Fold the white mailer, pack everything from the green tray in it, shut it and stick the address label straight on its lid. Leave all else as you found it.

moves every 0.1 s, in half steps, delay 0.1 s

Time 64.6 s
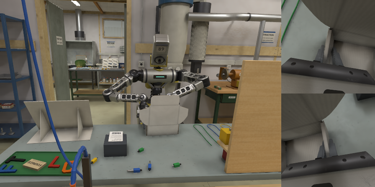C514 R512630514509582444401501485009e439587570 L562628522510581442401502486023e621555567

L519516503503496500490
L517518501503496500490
L519518503504498498490
L519518503504498495491
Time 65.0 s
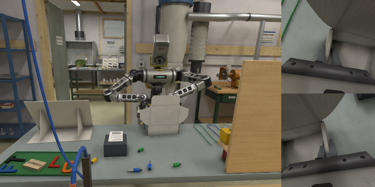C514 R512629514509582444401500485009e439587570 L562628522506581442401497486017e624555568

L517518501504498493491
L517518501504496493491
L517518501505496494491
hold
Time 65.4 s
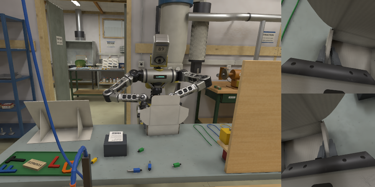C514 R512629514509582444401500485009e439587570 L563628522506581442401497485017e624555568

hold
hold
L514518502504498493515
L514518502504498493506
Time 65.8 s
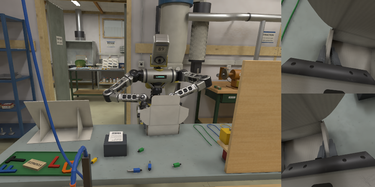C514 R512629514509582444401500485009e439587570 L564629522508582443401499485030e624555568

hold
hold
hold
L503506497503498490500
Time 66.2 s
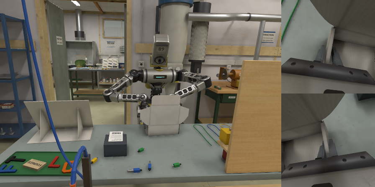C514 R512629514509582443401500485009e439587570 L563630522508582443401499485024e624556568

L498508496503498484485
L504506498502498488500
L513504503
L512502502500498500500
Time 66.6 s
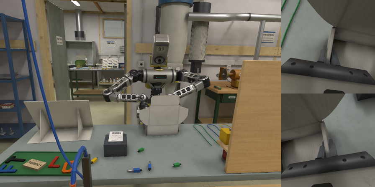C514 R511629514509582443401500484009e439587570 L563630522513582444401505485011e621555567

L506502500499498507494
L506502500499498507495
L510504501500498503495
L510502501500498500495
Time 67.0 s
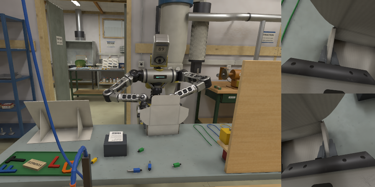C514 R512629514509582443401500485009e439587570 L564630522508582443401500485009e624556568

L508502499
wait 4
L506506500
L501510498
L500514497
L498518499501498498506
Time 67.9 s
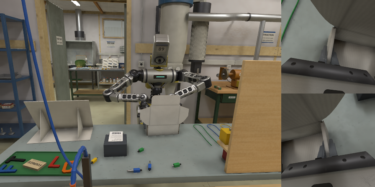C514 R512629514509582443401500485009e439587570 L563630522508582443401500485009e623556568

L500526500
L501532498e490512497
L501530498
L503532500500498500514
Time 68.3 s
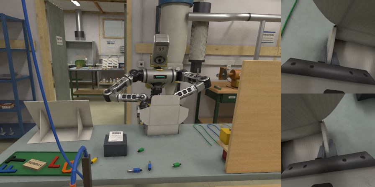C514 R511629514509582443401500485009e439587570 L563632522508582444401500485010e622557567

L503532500498498499510
hold
hold
hold
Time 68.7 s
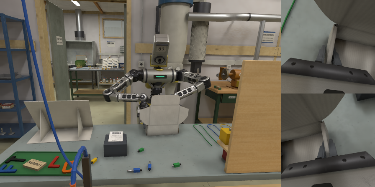C514 R511629514509582443401500485009e439587570 L563632522508583445401500485020e622557567

hold
L503502497
R500500497500498500521 L503480497
R498498499 L501476496
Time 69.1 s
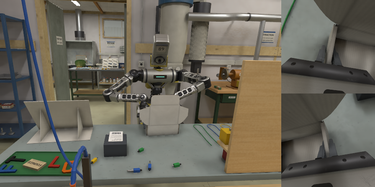C514 R511629514509582443401500484009e439587570 L563631522509583446401501484020e623556567

L500484497
hold
R500502500
hold
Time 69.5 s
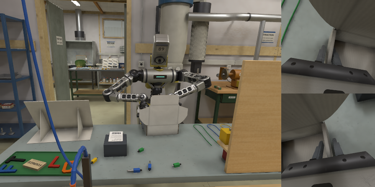C514 R511629514509582443401500484030e439586571 L563629522510582443401501484020e623556567

L500500500500500500480
hold
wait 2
R500494503
R497458516
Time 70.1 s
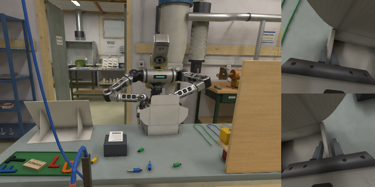C514 R511629514509582443401500484030e439586571 L563629522509582443401500484009e623556567

R495420527
R493406533500502500500e488462490
R491412529503502500540
R483428514504504501540
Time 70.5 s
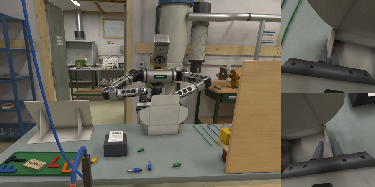C514 R510613520509582443401500485030e436579569 L563629522509582443401500484009e623556568

R467442496507510501540 L500500500500500500500
R444444471513516500540
R424438454517522499532
R413434445520526498500
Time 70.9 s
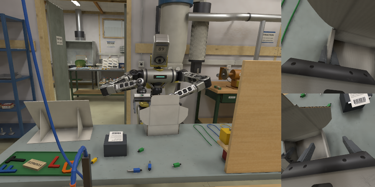C514 R503601518505585447400501492106e434574569 L563629522509582443401500484009e623556568

R410434442521528500500
R409434444521528500500
R416438450518526500500
R449462470511516499500
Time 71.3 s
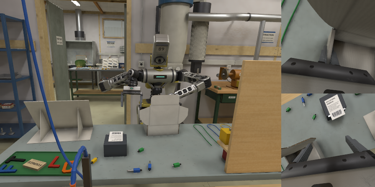C514 R481585504496593463401501515110e434565566 L563629522509582443401500484009e623556568

R483486489504506501500
hold
hold
hold
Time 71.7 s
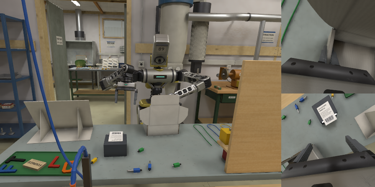C514 R477581502494594467402500519110e435564565 L563629522509582443401500484009e623556568

R500502500
hold
R500502500
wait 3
R500498500e495488503 L500496500
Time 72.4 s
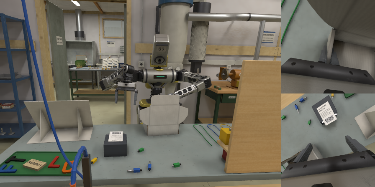C514 R477582502494594466402500519110e435564565 L563629522509582443401500484009e623556568

R500486500e499480502 L500484500e497478497
R498466499e500468500 L500468500e498462499
R500454500e501458498 L498454499e500456500
R500450500e501456498 L500448500e504454501
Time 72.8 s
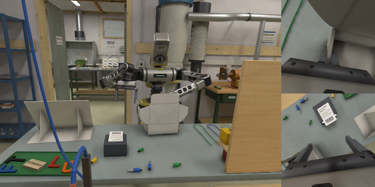C514 R477577502494594466402500519110e435557565 L563625522510582443401501484009e623549567

R500450500e501454498 L500446500e504450501
R500458500e500456500 L500456500e502456501
R500458500e500456500 L500458500e500458500
R500458500e500458500 L500458500e500458500
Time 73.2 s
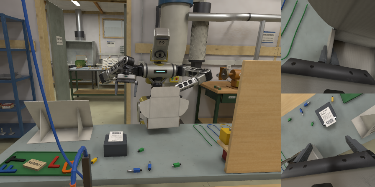C514 R477568502494594466402500519110e435550565 L563615522509582443401500484009e623541568

R500462500e499460502 L499462502e500460500
R500474500e496466505 L499476502e498468499
L500490500
hold
